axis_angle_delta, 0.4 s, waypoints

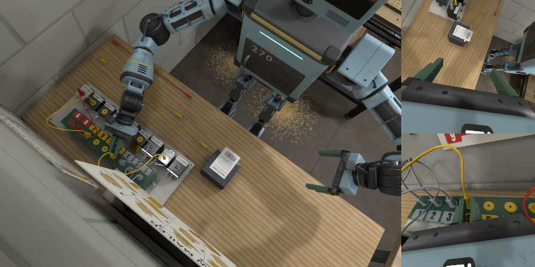R 718 -283 113, 85 23 -48, 26 -97 1, 11. L 385 327 338, 10 -58 -81, -99 -16 -1, 110. Base. Camera 775 92 1140, -30 -14 -94, -60 79 7

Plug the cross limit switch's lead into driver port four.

right position: -0.2 0.0 -1.9; rotation: 0.10 -0.98 -0.17 1.8; gripper: 0.0
left position: 0.0 0.0 0.0
base: 0.0 0.0 0.0
